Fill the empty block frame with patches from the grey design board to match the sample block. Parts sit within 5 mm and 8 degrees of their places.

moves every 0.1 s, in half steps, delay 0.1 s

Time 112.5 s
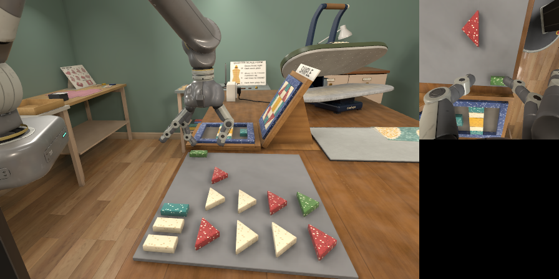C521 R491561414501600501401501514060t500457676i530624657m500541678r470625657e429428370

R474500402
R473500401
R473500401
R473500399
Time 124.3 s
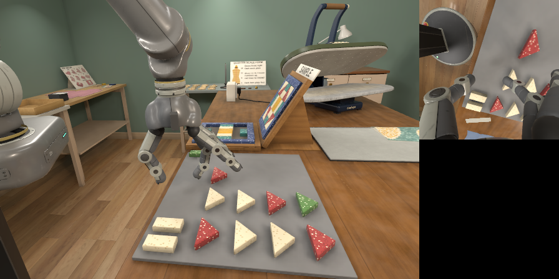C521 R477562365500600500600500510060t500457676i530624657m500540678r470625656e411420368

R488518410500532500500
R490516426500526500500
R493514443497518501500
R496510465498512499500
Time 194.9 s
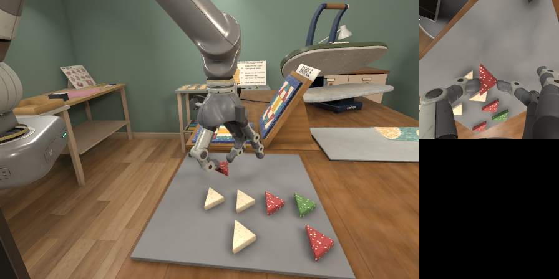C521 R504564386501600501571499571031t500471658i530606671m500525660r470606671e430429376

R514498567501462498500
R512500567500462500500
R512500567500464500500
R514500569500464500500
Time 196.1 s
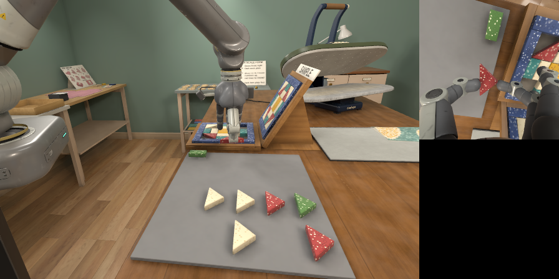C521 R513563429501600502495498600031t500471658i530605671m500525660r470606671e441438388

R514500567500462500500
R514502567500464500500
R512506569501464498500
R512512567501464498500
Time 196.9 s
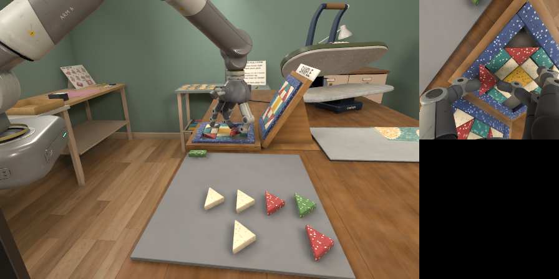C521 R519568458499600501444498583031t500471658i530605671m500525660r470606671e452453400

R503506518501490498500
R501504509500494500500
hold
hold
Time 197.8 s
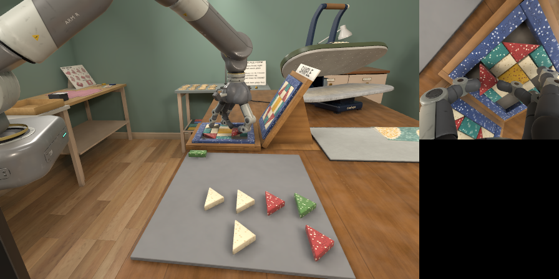C521 R519569461500600502439498580031t500471658i530606670m500525660r470605671e453455402

R500510500i500505497r500505497
R501512498i500505496m500498499r500506496
R501514498i500506496r500506496
R500514500i500506496r500506496
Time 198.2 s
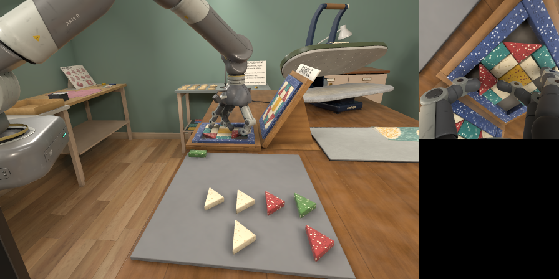C521 R519572461499600502440498580031t500471658i530612667m500525660r470612667e454456402

R500510500i500505497r500505497
R500504500i500503498r500504497
Ri500502498
Ri500502499r500502498
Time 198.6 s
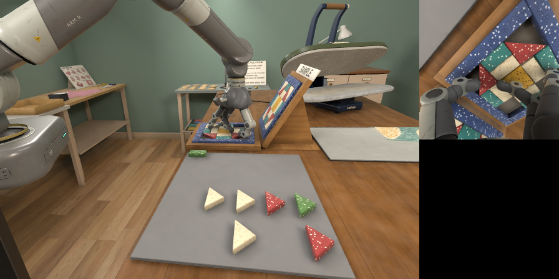C521 R519573461499600502440498580031t500471658i530617663m500525660r470617663e454457402

hold
Ri500501499
Rt500501500m500499500
Rt500501500
Rt500499500m500501500r500499501
Rt500497500m500502500
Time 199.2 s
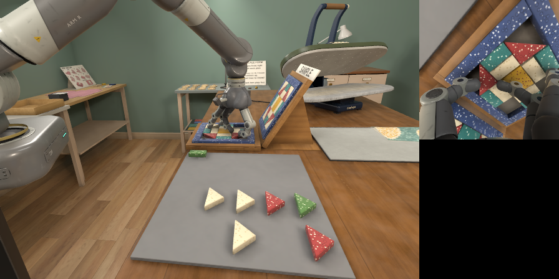C521 R519573461499600502440498580031t500471658i530618662m500525660r470619662e454457402

Rm500503500
Ri500503498m500503500r500503498
Rt500499500i500504497r500505496
Ri500504496r500505496
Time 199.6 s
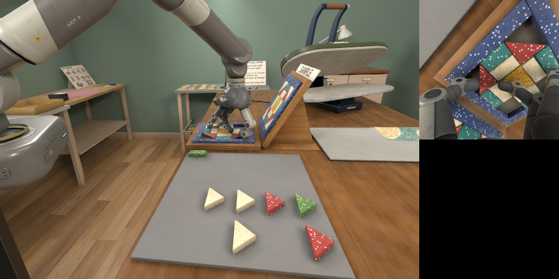C521 R519573461499600502440498580036t500469658i530621660m500528660r470621660e454457402

R500498500i500503497r500503497
R500490500
R499478497t500501500r500502498
R498468493500498500500r500504496
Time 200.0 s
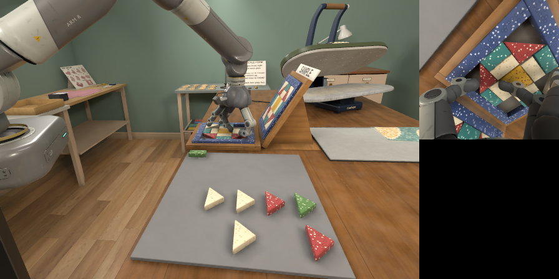C521 R519571461500600502440498580037t500468658i530624657m500528660r470621660e453456402

R497466484500496500500
R492478466500492500500
R487494448499488502500
R484500426500484500500r500503497
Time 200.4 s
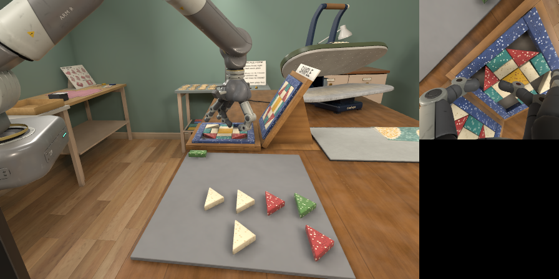C521 R518566453499600502435498576036t500469658i530624657m500529660r470622660e451450397

R480500410500480500500
R478498399499476502500
R477500394499476502500
R475500393499476502500r500503497
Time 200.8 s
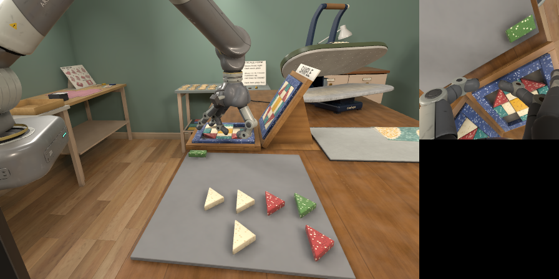C521 R513566432499600502423498564036t500469658i530624657m500529660r470621660e446442383

R475498393500476500500
R477500394498476499500
R476500396497476501500r500503497
R477500394499476502500
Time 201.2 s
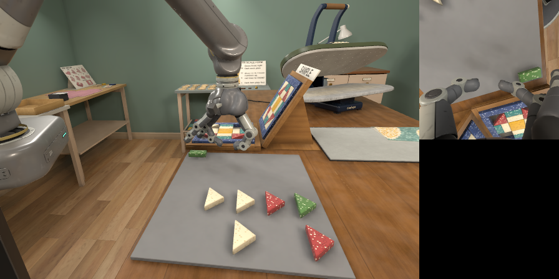C521 R507566409499600501412499548036t500469658i530624657m500529660r470619662e440436371

R477500394499476502500r500503497
R477504394499474502500r500503497
R476510396499474502500r500503497
R477514400500478500500r500503497
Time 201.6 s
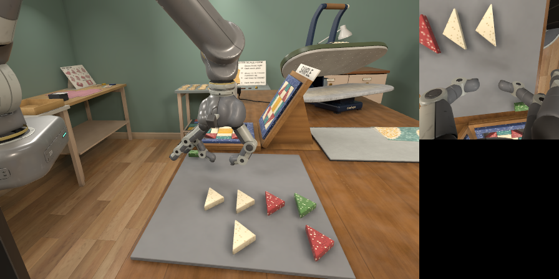C521 R502567385498600501405498530036t500469658i530624657m500529660r470617663e433432359

R480516410498480499500r500504497
R484516426497484501500
R488514444499488502500
R491512463500492500500r500505496e496506472
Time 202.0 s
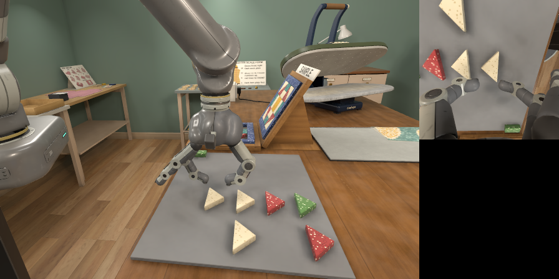C521 R498570368498600501401498517036t500469658i530624657m500529660r470620662e431432351

R494506479498496499500r500505496e497504476
R499502491498498499500r500504496e499502489
hold
Rr500503497
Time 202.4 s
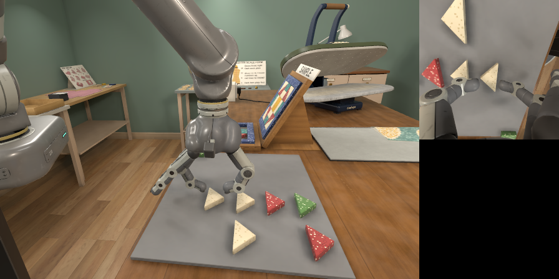C521 R497571365499600500401499515036t500469658i530624657m500529660r470622660e430433348

Rr500503497
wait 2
R500506500
R499512502r500503497
R501518503
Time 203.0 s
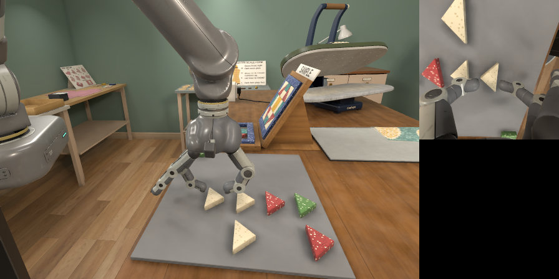C521 R497572365499600500401499515036t500469658i530624657m500529660r470621661e431433348

R500518500
R500512500r500503497
R500506500
Rr500503497
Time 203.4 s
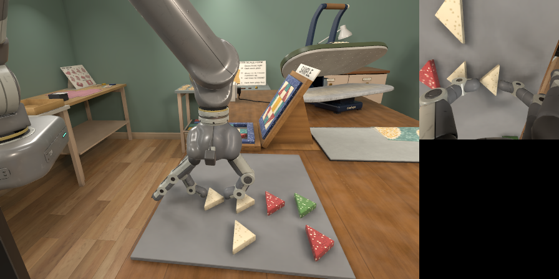C521 R498575366499600500401499515036t500469658i530624657m500529660r470619662e433435348

Rr500503497
Rr500503497
Rr500503497
Rt500504500m500496500r500508493
Rt500505500m500495500
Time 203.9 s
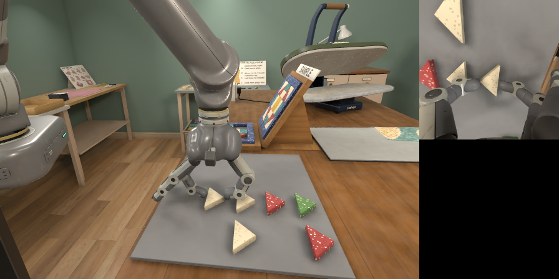C521 R498576366499600500401499515035t500470658i530624657m500528660r470616664e433435348

Rm500495500
Rt500501500m500499500
Rt500500499i500499501m500496498r500503497
Rt500501498i500494505m500495497r500499501
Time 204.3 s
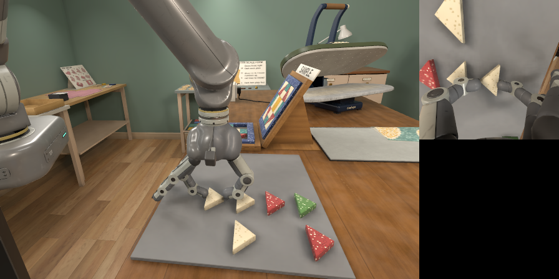C521 R498575366499600500401499515031t500472659i530624657m500526661r470621660e433435348

Rt500502498i500493506r500496503
R500498500i500492506m500495499r500496503
R500494500i500492506m500496499r500496503
R500488500i500492506r500494504
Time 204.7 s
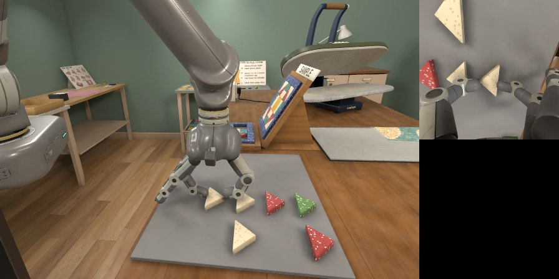C521 R498575366499600500401499515031t500471658i530615664m500525660r470616664e433434348

R499482502i500493505r500494504
R500472506500502500500i500493505r500494504
R504464514499504502500i500495503r500494504
R511460531500508500500
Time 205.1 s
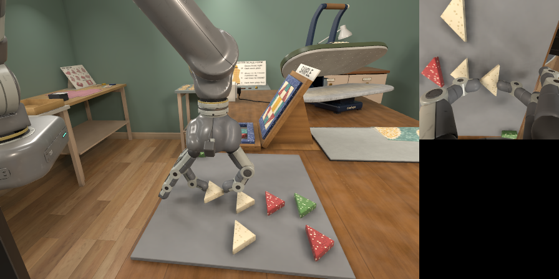C521 R498569367498600500401498516031t500471658i530607670m500525660r470609669e430432349

R516464549502512501500
R521476567500518500500
R527488582500522500500
R527498593500522500500
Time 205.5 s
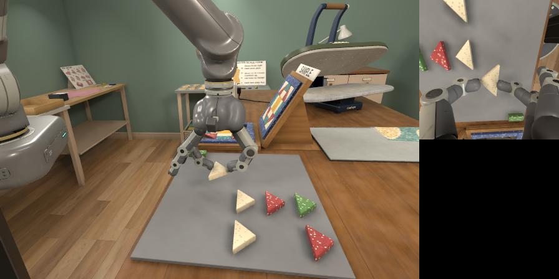C521 R503563381499600501404498529031t500471658i530606671m500525660r470607670e432432356

R529500595500522500500
R530500598500524500500
R531500596500526500500
R531500596501524498500
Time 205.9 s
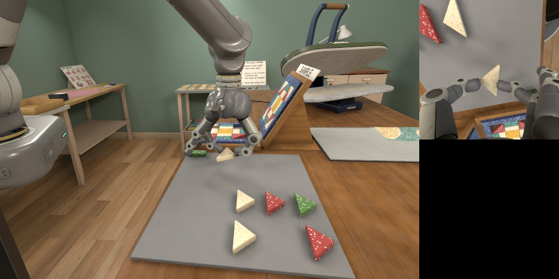C521 R509564403498600500411498546031t500471658i530606671m500525660r470607670e440436366

R530500598501524498500
R530500598501524498500
R530500598503524499500
R531504596503524499500
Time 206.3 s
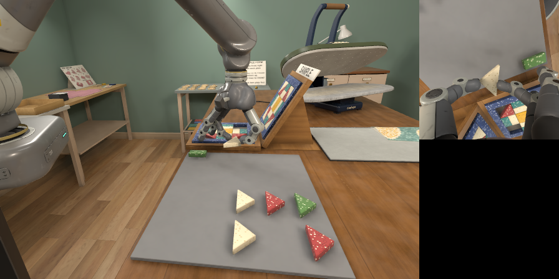C521 R516564425499600501422498562031t500471658i530606671m500525660r470607670e447442377

R529510593500524500500
R528514591500522500500
R526516584501520498500
R521516567501516498500
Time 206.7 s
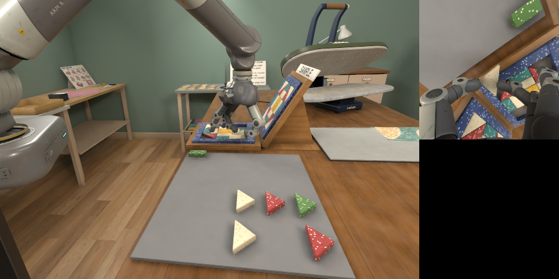C521 R523566444499600501434498575031t500471658i530606671m500525660r470607670e454452390

R515514551501512498500
R511510533501508498500
R507506517501504498500
R503502505
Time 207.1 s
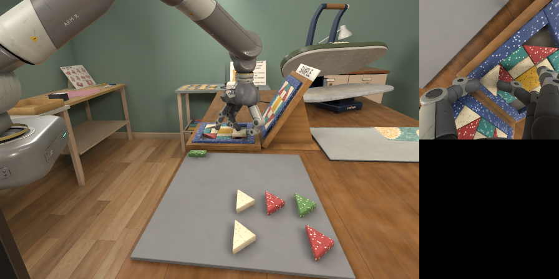C521 R525569453499600501440499580031t500471658i530606671m500525660r470607670e456457396

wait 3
R500500500
hold
hold
R500502500t500502499
R500506500502502501500t500502500i500503498r500502499
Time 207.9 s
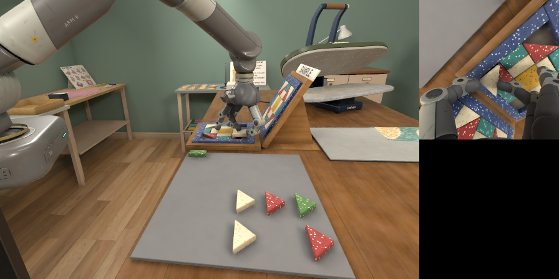C521 R525569453500600501439499580031t500471658i530606671m500525660r470607670e456457396

R500510500t500501500i500505497m500497499r500504497
R500512500500500500500i500506496r500505496
R500512500i500506496m500498499r500506496
R500512500i500506496r500506496
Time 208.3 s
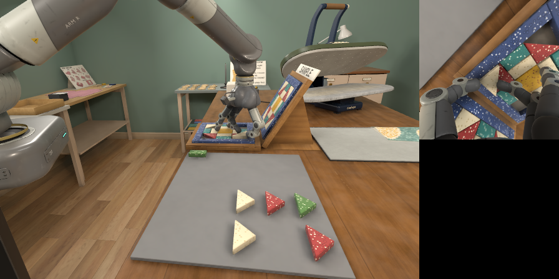C521 R525572453499600502440498580031t500471658i530611667m500525660r470612667e457458397

R500508500i500505497r500505497
R500504500i500504497r500503497
R500502500r500502498
Ri500502498r500502498
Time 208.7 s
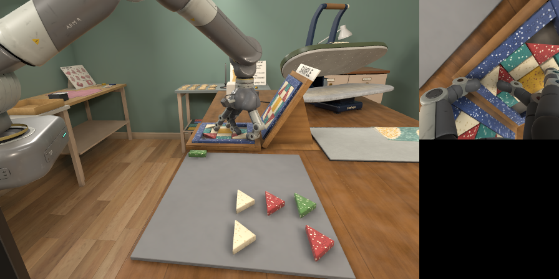C521 R525573453499600502440498580031t500471658i530617664m500525660r470616664e457459397

hold
Rr500502499
Rm500499499
Rt500501500m500499500r500499500
Rt500499500i500499501m500501500r500498501
Rt500497500m500502500
Rt500496500m500504500
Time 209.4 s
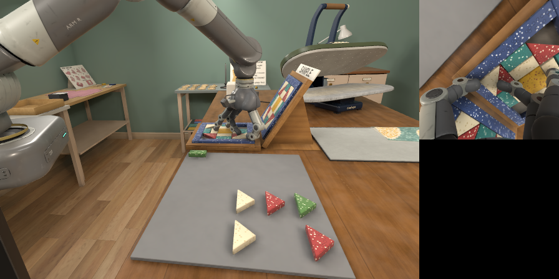C521 R525573453499600502440498580032t500470658i530618663m500525660r470617663e457459397

Rm500503500
hold
Ri500501499m500501500
R500498500t500501500i500504497r500504497
R500490500i500505496r500505496
R499478497i500505496r500506496
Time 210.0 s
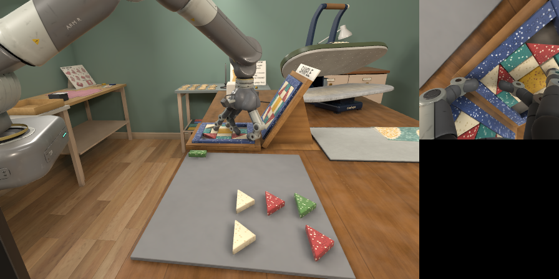C521 R525572453499600502440498580038t500468658i530621660m500529660r470620661e457458397

R498468493i500503497r500504497
R498466485500496500500
R496480467500492500500i500502498r500501499
R493494450500488500500
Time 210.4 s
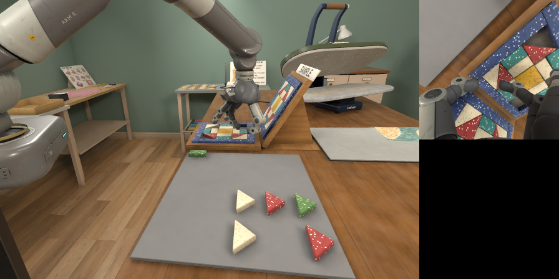C521 R525566449500600502437499578037t500468658i530624658m500529660r470624657e455454393

R493498431500482500500
R491500415499478502500
R488500404499478502500
R488500400500476500500
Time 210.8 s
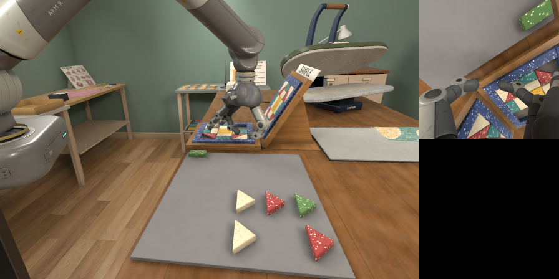C521 R523566431499600501426499567037t500468658i530625657m500529660r470625657e452448382

R488500400500476500500
R488500400499476502500
R490500400499476502500
R488500398499476502500
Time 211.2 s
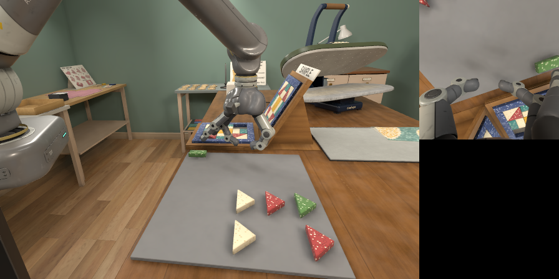C521 R520566409499600502415498552037t500468658i530625657m500529660r470625657e448443369

R488498398500476500500
R488500400500476500500
R488504400497476501500
R490510400497476501500
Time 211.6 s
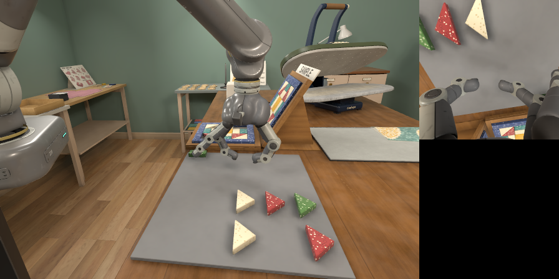C521 R517566386499600501406498535037t500468658i530625657m500529660r470625657e443440357

R490514407500478500500
R489516415500480500500
R493516431498484499500
R493516448497486501500
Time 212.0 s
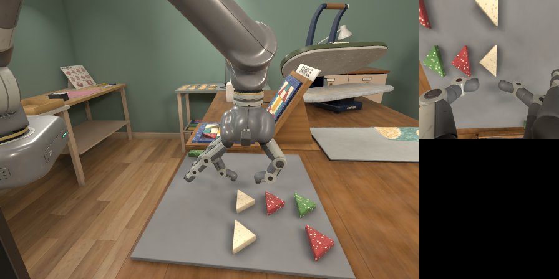C521 R515570367499600501402499519037t500468658i530625657m500529660r470625657e440440348

R496510467499492502500
R498504480500496500500e498506479
R499502491
hold
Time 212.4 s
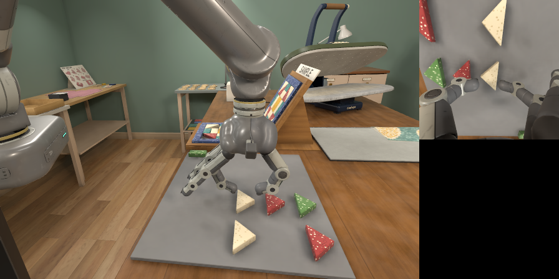C521 R514571362498600501401498515037t500468658i530625657m500529660r470625657e440441344

hold
hold
hold
R500506500
R499512502
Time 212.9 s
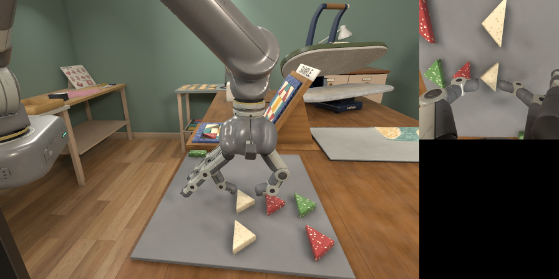C521 R514571362498600500401498515037t500468658i530625657m500529660r470625657e440441344

R499518502
R502518501
R502512501
R500506500
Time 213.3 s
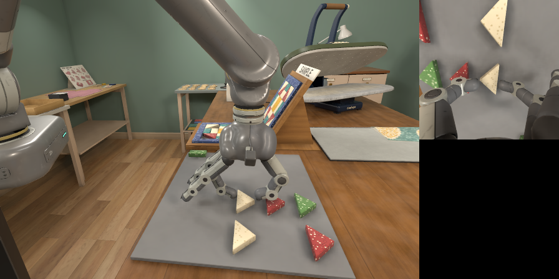C521 R514575362498600500401498515037t500468658i530625657m500529660r470625657e442443344

hold
hold
hold
hold
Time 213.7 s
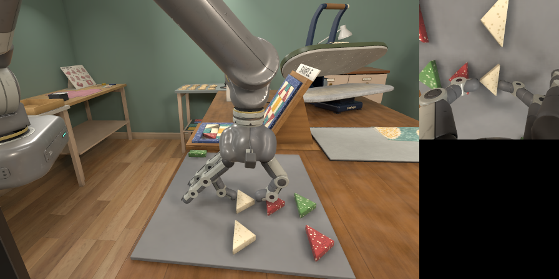C521 R514576363499600500401498515037t500469658i530625657m500529660r470625657e442443344

Rt500505500m500494500
hold
Rt500505500
Rt500499499m500499499
Rt500501498i500497503m500495497r500497503
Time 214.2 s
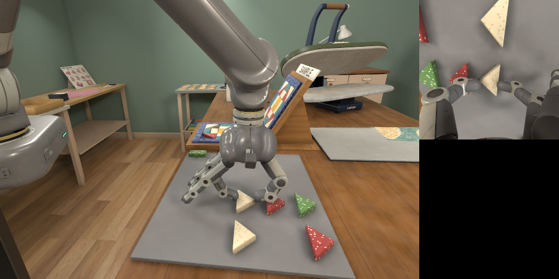C521 R514576362498600500401498515031t500472659i530625657m500526661r470625657e442443344

Ri500493506r500493506
R500498500t500502499i500493506m500495498r500493506
R500496500i500492506r500493506
R500492500i500492506r500493505
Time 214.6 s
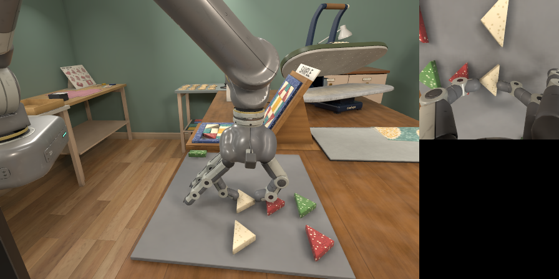C521 R514575362498600500401498515031t500470658i530619662m500524660r470619662e442443344

R500486500t500503499i500492506
R499476502500502500500i500492505r500497502
R499466504500504500500i500495503r500495503
R496460511500508500500
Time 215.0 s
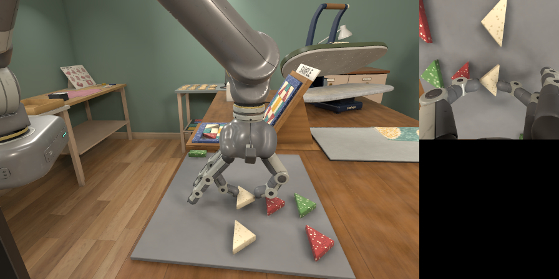C521 R514571363499600500401498516031t500470658i530609669m500524660r470613667e439440345

R495462523500514500500i500498501r500495503
R491470535500522500500i500498501r500496502
R489482541499530502500
R487494546499534502500
